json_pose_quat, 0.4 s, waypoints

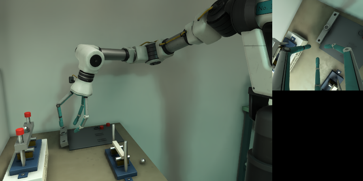R 548 -454 104, 30 -15 -94, -95 -3 -30, 58, tips 0 -35 200, 30 18 199, -30 18 199. Base. Camera 582 363 416, -36 -91 -21, -93 36 0
{"arm": {"position": [0.548, -0.454, 0.104], "rotation": [0.056, -0.698, 0.696, -0.160], "gripper": 0.058, "thumb": [0.000, -0.035, 0.200], "index": [0.030, 0.018, 0.199], "middle": [-0.030, 0.018, 0.199]}, "base": [0.000, 0.000, 0.000]}

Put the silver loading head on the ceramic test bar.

{"arm": {"position": [0.570, -0.563, 0.073], "rotation": [-0.087, -0.707, 0.701, -0.030]}}
